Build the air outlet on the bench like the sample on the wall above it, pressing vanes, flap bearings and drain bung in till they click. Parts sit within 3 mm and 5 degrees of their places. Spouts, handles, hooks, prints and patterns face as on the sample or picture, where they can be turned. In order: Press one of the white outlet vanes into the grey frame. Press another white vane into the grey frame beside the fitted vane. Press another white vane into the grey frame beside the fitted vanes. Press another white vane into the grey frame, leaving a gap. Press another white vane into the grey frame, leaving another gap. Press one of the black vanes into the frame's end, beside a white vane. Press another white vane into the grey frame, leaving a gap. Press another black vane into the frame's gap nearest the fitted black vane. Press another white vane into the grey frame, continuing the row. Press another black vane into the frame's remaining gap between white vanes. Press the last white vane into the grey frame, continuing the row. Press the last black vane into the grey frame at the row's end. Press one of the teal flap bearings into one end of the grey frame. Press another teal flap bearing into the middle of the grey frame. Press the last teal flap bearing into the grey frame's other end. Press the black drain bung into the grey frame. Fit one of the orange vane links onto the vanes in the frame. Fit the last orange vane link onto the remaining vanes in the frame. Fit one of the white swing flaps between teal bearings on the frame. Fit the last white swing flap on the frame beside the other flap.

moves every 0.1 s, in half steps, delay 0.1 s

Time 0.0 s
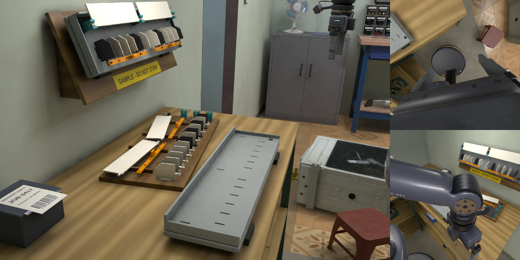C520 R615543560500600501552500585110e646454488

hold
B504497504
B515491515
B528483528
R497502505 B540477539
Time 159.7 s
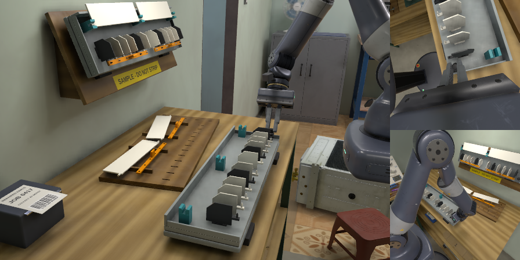C520 R558596523482585450406500534012e594470529

R500518500
R502516500
R502508500
R502506500
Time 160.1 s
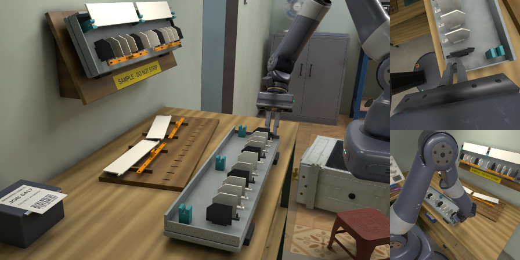C520 R558599523482584450406500534012e593472530

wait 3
R500508498
R500512498
R500516498
R500520498
R500524498
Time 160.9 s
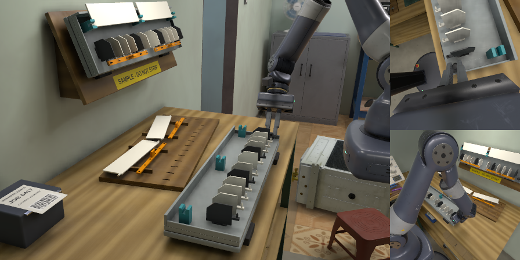C520 R558600522482584449406500534012e592472531

R498528498
R498526496
R498530496
R498500500500500500500
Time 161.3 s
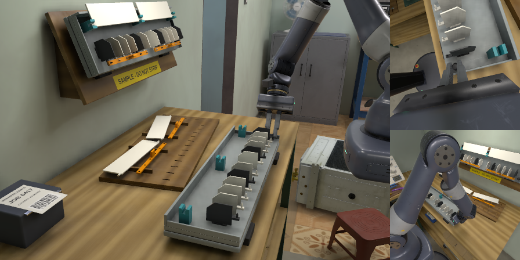C520 R558601522482584449406500534012e591473532

hold
hold
hold
hold
hold
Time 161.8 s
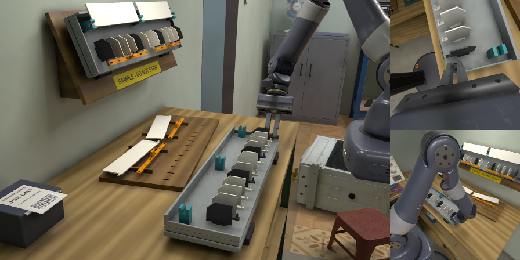C520 R558601523482584449406500534012e592473532

R500500498502500500500
hold
R500498498
hold
R500496498
hold
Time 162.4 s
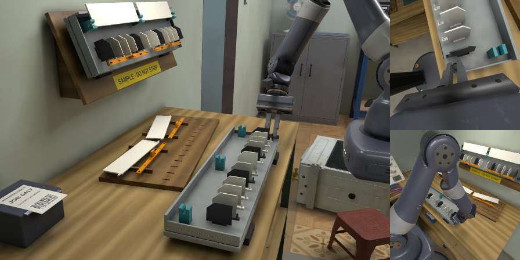C520 R558601523482585450406500534012e592473531

hold
R500498498500500500515
hold
hold
R502494500
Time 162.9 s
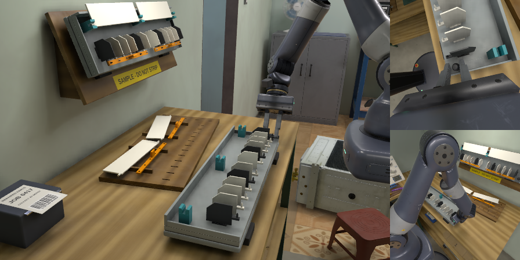C520 R558601522482585450406500534027e592473531

R502474500
R498452498
R480436493
R457434486
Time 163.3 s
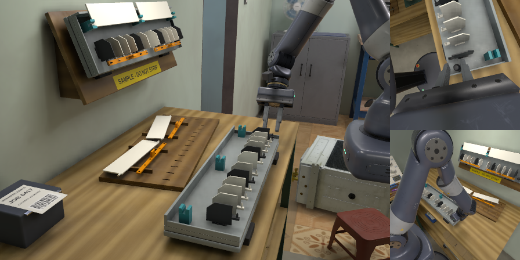C520 R556591522482585450406500534027e597467525

R427452476506498498500
R401474469512496497500
R388490466518496495500
R387500468522496495500
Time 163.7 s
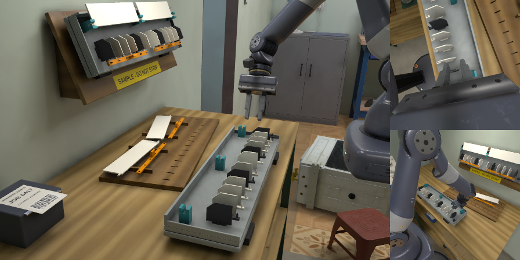C520 R536584516486589457405500532027e592466516

R387504468524496493500
R387504468526496493500
R389502468528496493500
R389502468528494493500
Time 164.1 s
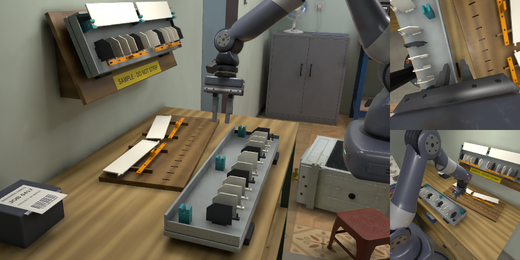C520 R511585509492597476404499528027e578473507

R387502470526494493500
R387504470526496493500
R391506469522496495500
R392514467518496495500
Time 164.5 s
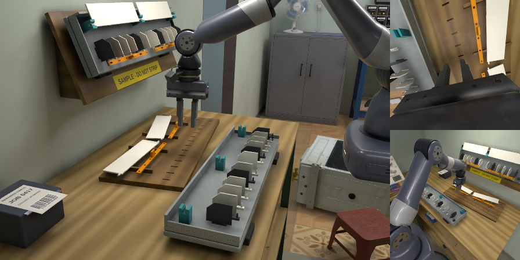C520 R490586503498600493403500525027e566484500

R403532471512498497500
R423548478506498500500
R456550490
R482546495500500502500
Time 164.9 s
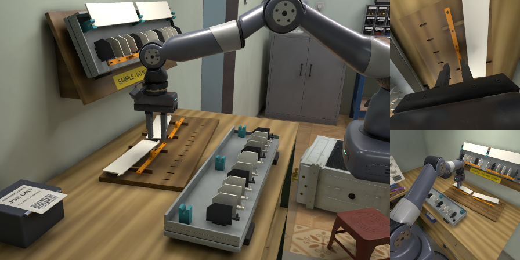C520 R470596497501600501403501523027e550510494

R494526500
hold
hold
hold
hold
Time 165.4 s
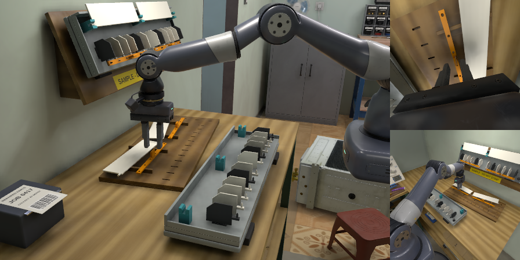C520 R469599496501600501403501523027e549513494

hold
R504498502
R504496502
R504496502
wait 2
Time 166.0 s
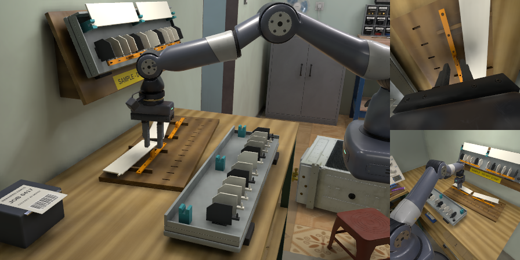C520 R470599497501600501403500523027e549513494

R498512496500502500494
R496524492500504500500
R498528494
R500524500
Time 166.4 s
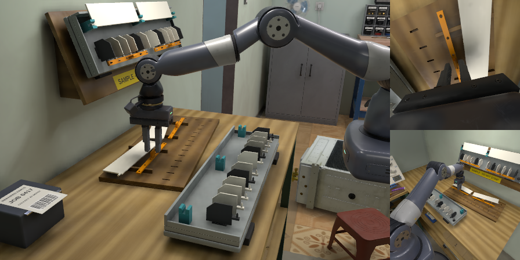C520 R469603495501600501403501525021e548516493

R502512502
hold
R502498500
hold
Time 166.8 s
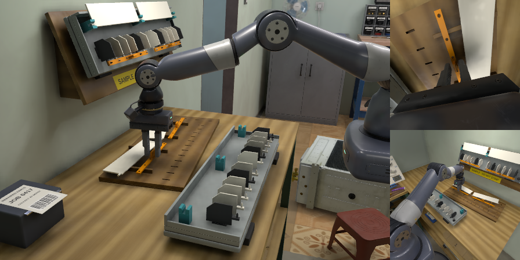C520 R469605495501600501403501525021e548517494

R502498500500502500479
hold
hold
hold
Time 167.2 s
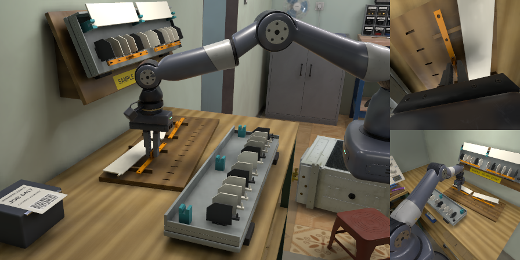C520 R469605495501600501403501526006e548518493

hold
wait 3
R502484502
R502466502
R502442500
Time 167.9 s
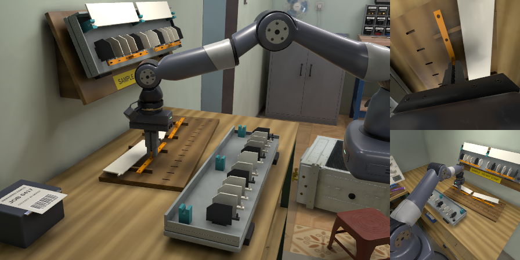C520 R469603495501600501403501526004e548516494

R502422498
R506400494
R517388485
R540402458
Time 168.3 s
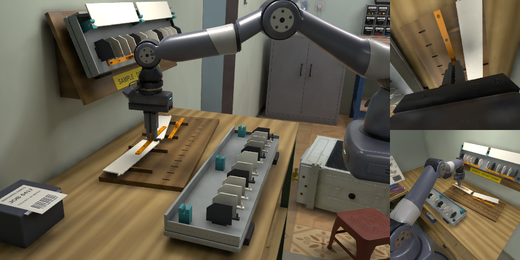C520 R469585494500600501403500526004e552505493

R564426429
R578456414500502500500
R585480408500504500500
R587494408500506498500
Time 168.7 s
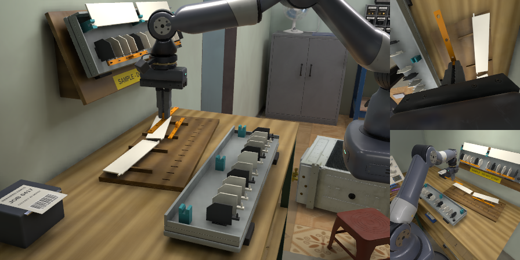C520 R483572478500600501404500527004e565486484

R587496406
R587498406500504500500
R587498408500506500500
R587498406500506500500
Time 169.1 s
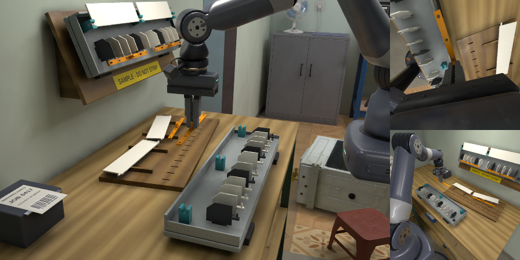C520 R501572457500600501405500530004e577475475

R585500408500504500500
R585512408
R580528414500502498500
R561554435
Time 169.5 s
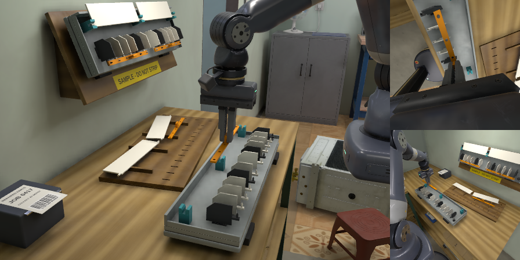C520 R519574437500600502406500533004e585471466

R538574460498502500500
R519576483
R506558496
R502530502
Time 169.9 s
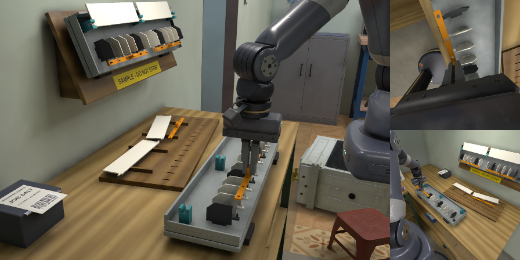C520 R527589429501600502406500534004e582476461

hold
R500498502
hold
hold
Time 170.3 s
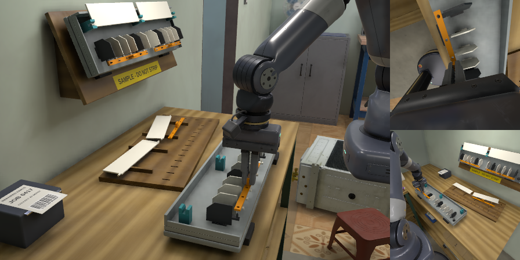C520 R526591429501600501406500534004e581477460

hold
R502504498
R500508496
R500510498
R502510502
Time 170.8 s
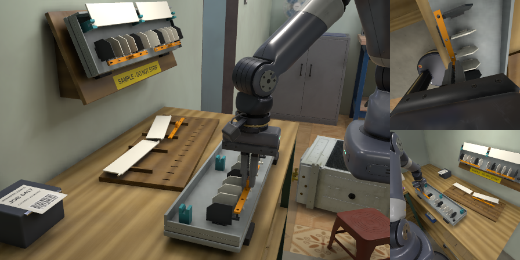C520 R526593428501600501406500534004e580478460

R502510502
R502508502
R502506502
R502506502498500502500
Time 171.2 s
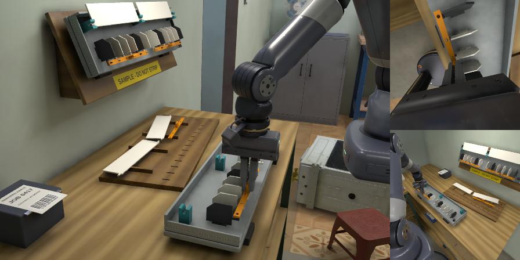C520 R526595428501600501406500534004e580479459

R502504500
R502502500500500500500
hold
hold
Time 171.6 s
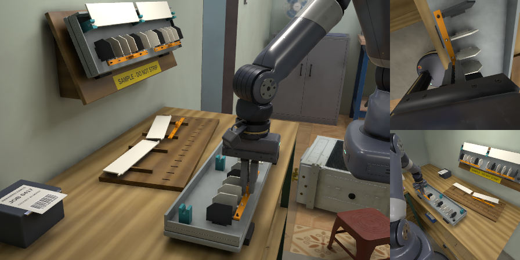C520 R526596428500600501406500534004e579479459

hold
R502498502500500500516
R502496502
hold
R500492502
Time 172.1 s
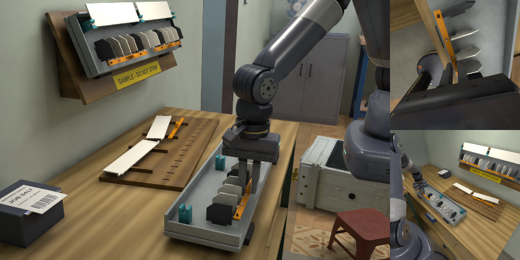C520 R526596428500600501406500534020e579479459

R500472502
R500452508
R488448539
R476456579
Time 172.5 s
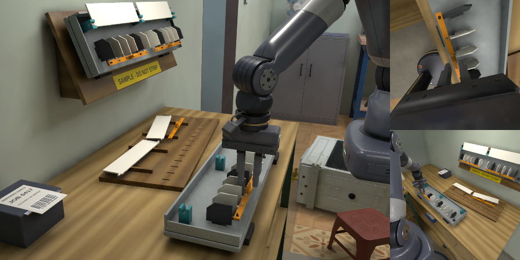C520 R526589430500600501406500534020e582475463

R467470606500498500500
R464486618500496502500
R462496622502494504500
R460500624502494504500
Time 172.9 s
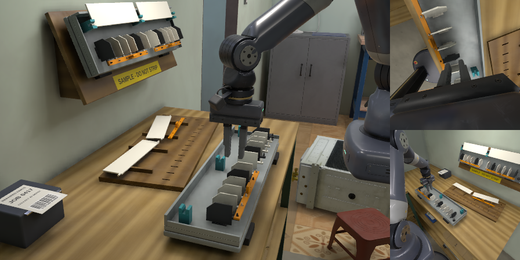C520 R518584453499600500405499532020e581472475

R460500626502494502500
R460500626500494502500
R462500626500492504500
R462500622502494504500
